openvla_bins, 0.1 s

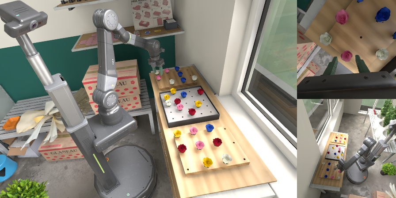R 74 -202 1281, 20 71 68, 78 30 -54, 52. Base. Camera 751, -12 -78 -62

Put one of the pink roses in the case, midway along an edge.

129 136 134 128 128 128 113 128 128 128
